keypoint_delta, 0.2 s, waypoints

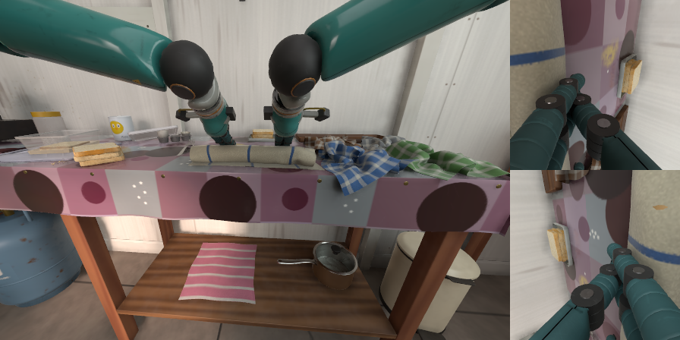R 74 72 464, 8 52 85, -4 85 -52, 0, tips 0 24 142, 12 21 157, -12 21 158. L -74 73 476, 9 52 85, 6 -86 51, 0, tips 0 -23 143, 12 -19 157, -12 -17 157. Base. Head 6 20. Camera 938, 0 34 94, 100 0 0

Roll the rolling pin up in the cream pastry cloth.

R500495503500500501500500501t500513491i500490498m500491499 L500496503500502499500502499t500488492i500515497m500508499 B500500500 E501500
